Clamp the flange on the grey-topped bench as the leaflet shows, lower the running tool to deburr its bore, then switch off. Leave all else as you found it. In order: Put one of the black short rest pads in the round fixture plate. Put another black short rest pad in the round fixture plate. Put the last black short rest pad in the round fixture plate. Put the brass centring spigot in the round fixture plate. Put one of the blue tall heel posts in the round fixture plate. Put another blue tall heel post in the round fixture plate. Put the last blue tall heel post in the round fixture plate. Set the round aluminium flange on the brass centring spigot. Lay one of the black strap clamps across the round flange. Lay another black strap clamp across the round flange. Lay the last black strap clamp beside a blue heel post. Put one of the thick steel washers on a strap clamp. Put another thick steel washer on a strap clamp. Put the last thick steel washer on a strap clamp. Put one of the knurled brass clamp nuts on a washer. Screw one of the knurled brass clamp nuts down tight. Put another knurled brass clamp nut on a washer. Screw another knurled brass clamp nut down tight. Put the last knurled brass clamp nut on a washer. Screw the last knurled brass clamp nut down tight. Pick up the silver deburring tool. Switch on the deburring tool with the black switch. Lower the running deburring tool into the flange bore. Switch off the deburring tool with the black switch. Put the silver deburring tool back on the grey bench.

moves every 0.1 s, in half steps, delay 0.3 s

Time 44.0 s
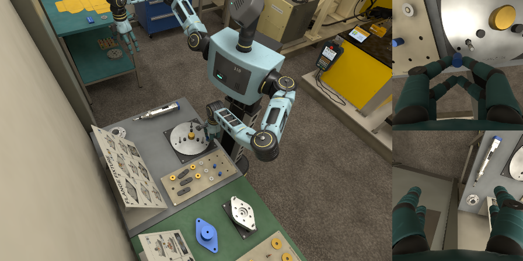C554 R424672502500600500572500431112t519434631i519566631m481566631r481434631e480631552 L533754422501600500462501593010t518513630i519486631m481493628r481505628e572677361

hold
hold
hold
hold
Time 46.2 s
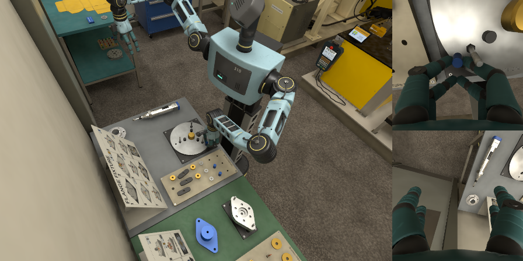C554 R424672502500600500572500431112t519434631i519566631m481566631r481434631e480631552 L533765422499600500462500593014t518515631i519485631m481491629r481506628e572682362

Lr500508501
L502484501m500496501r500505501
L503460500
L504430498
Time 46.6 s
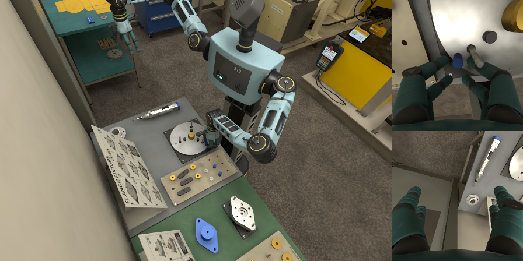C554 R424672502500600500572500431112t519434631i519566631m481566631r481434631e480631552 L533765422499600500462500593029t518523631i519478631m481481630r481518630e572682362

L504404495
L510400475500498500500m500499500
L520416441
L529442405500496500500
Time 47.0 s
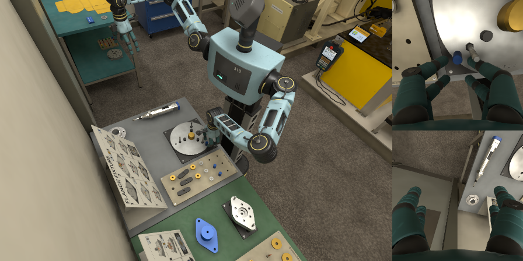C554 R424672502500600500572500431112t519434631i519566631m481566631r481434631e480631552 L533759422499600500462499593029t518523631i519478631m481479631r481521631e573678360

L536468382500494500500
L539492371e628468477
L539514371498494499500e621480486
L534540387498494499500e592496496
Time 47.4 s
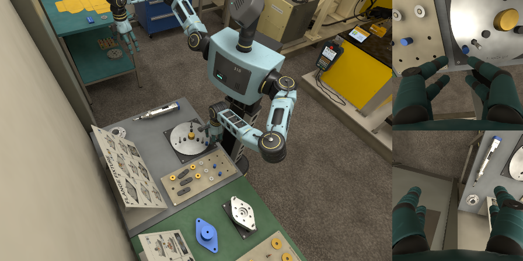C554 R424672502500600500572500431112t519434631i519566631m481566631r481434631e480631552 L536747413499600500461499592029t518523631i519478631m481478631r481521631e586670355

L527568414498494499500e558518502
L519586443e526530503
L511592468e500534503
L506582484
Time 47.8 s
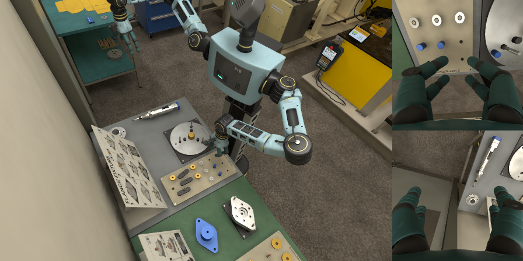C554 R424672502500600500572500431112t519434631i519566631m481566631r481434631e480631552 L541749394499600501458499591029t518523631i519478631m481478631r481521631e602669353

L505566494499498502500
L504546498
L504526501
hold
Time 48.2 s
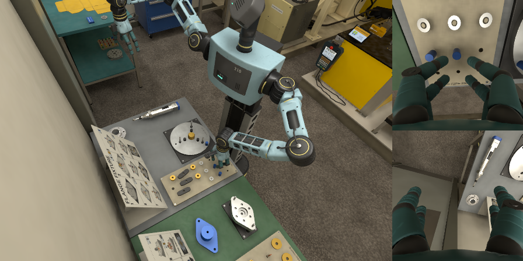C554 R424672502500600500572500431112t519434631i519566631m481566631r481434631e480631552 L542762389500600501457499590029t518523631i519478631m481478631r481521631e602674354

L502504501500500500500
hold
hold
hold
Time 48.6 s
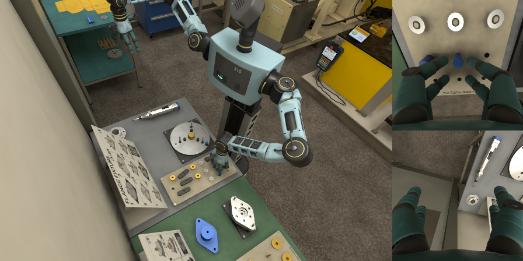C554 R424672502500600500572500431112t519434631i519566631m481566631r481434631e480631552 L543767389499600500456499590029t518523631i519478631m481478631r481521631e601675354

Lt500489500i500511500m500511500r500490500
hold
L502498501t500496500i500503500m500503500r500498500
Lt500497499i500507498m500507498r500493498
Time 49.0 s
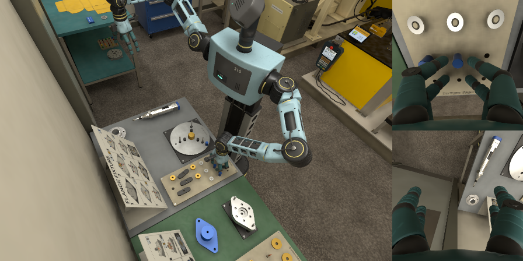C554 R424672502500600500572500431112t519434631i519566631m481566631r481434631e480631552 L543767389499600500456499590026t518521631i519479631m481479631r481520631e601676354

Lt500494497i500512495m500510495r500489495
Lt500489496i500518493m500517493r500483493
L503490500m500513494
L503474500i500515494m500508497r500492497
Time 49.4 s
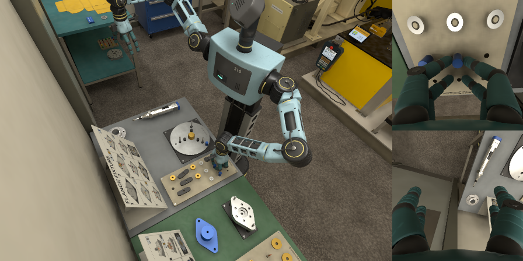C554 R424672502500600500572500431112t519434631i519566631m481566631r481434631e480631552 L542767389499600500456499590013t518515631i519485631m481487630r481513630e601675354

L502448501
L499420504500498500500
L485398511
L468384523500496500500
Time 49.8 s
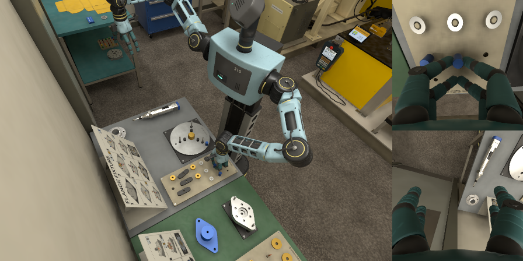C554 R424672502500600500572500431112t519434631i519566631m481566631r481434631e480631552 L542764389499600500456499590011t518514630i519487631m481494628r481506628e602674354

L444394539e439454499
L416420558500496497500e395468504
L396452572e362484516
L380476582501496498500e347504531
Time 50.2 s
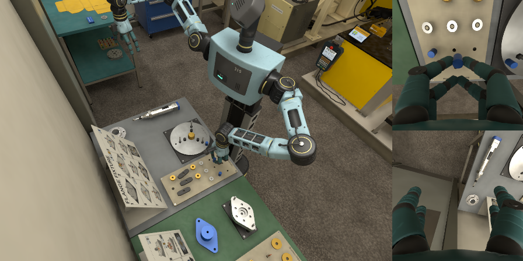C554 R424672502500600500572500431112t519434631i519566631m481566631r481434631e480631552 L538748391499600500455499589011t518514630i519487631m481494628r481506628e601668353

L376490587500496500500e351508542
L375496588
L376498587500496503500
L376500587500496503500
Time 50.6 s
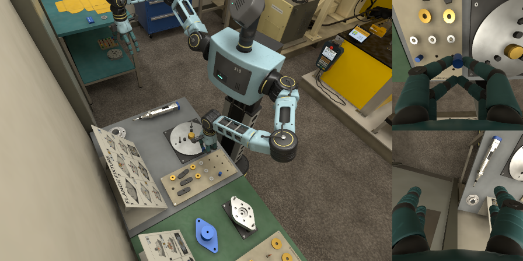C554 R424672502500600500572500431112t519434631i519566631m481566631r481434631e480631552 L521742402501600500453500588011t518513630i519487631m481494628r481506628e579667357

L380512582500496503500
L389532577500496503500
L413558561
L447582539
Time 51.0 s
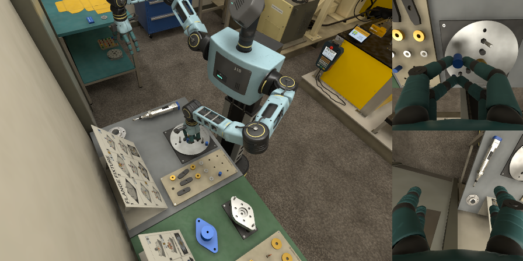C554 R424672502500600500572500431112t519434631i519566631m481566631r481434631e480631553 L502742415501600500452501587011t518513630i519487631m481494628r481506628e558669367

L478590518
L493584505
L501564498
L504540498
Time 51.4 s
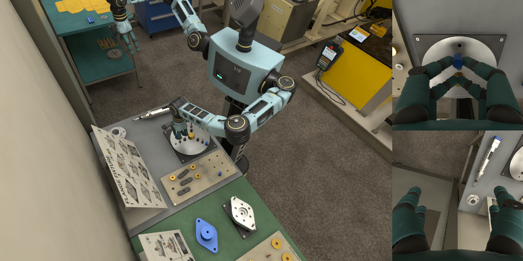C554 R424672502500600500572500431112t519434631i519566631m481566631r481434631e480631553 L491752423501600500450501587011t518513630i519487631m481494628r481506628e549676378

hold
hold
L503502500
hold
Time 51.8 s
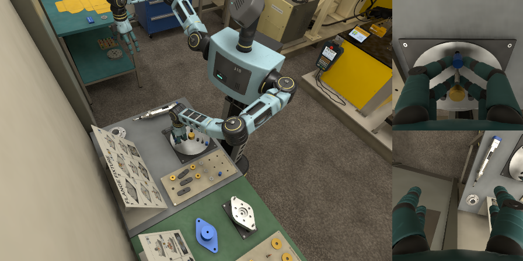C554 R424672502500600500572500431112t519434631i519566631m481566631r481434631e480631553 L490761423500600500450500587011t518513630i519487631m481494628r481506628e548680379

hold
L501500498
L503502497
L503508497
L503516497
L503522500
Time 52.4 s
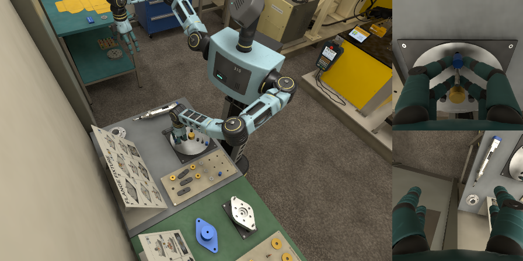C554 R424672502500600500572500431112t519434631i519566631m481566631r481434631e480631553 L490761423500600500451500587011t518513630i519487631m481494628r481506628e548680379

L503524500
hold
hold
L503502500
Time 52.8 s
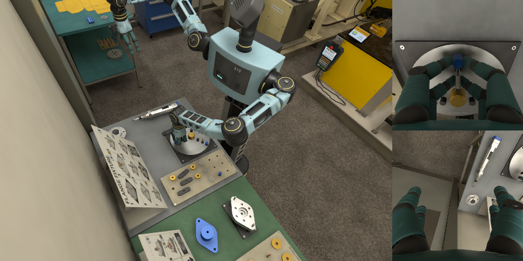C554 R424672502500600500572500431112t519434631i519566631m481566631r481434631e480631553 L490764422500600500450500587011t518513630i519487631m481494628r481506628e548682380

hold
hold
Lt500495498i500508497m500504498r500496498
Lt500499500i500499500m500501500r500501500
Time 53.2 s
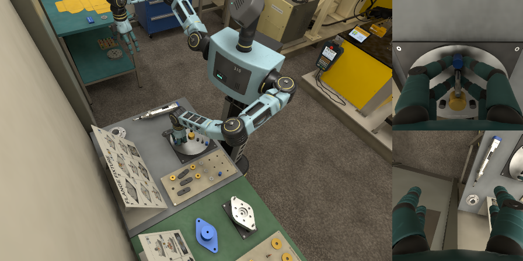C554 R424672502500600500572500431112t519434631i519566631m481566631r481434631e480631553 L490765422500600500451500587011t518513630i519487631m481494628r481506628e548682380

Lt500502500i500498500m500498500r500502500
Lt500504500i500496500m500496500r500504500
Lt500508500i500493500m500489501r500510501
Lt500509500i500493500m500488502r500511502
Lt500504500i500495500m500489502r500510502
Lr500507502
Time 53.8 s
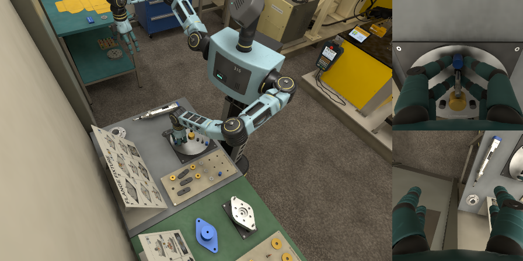C554 R424672502500600500572500431112t519434631i519566631m481566631r481434631e480631553 L490765422500600500451500587019t518518630i519483631m481490628r481510628e548682380

L502484501m500496501
L502458501t500500501r500503501
L504424498
L511396493
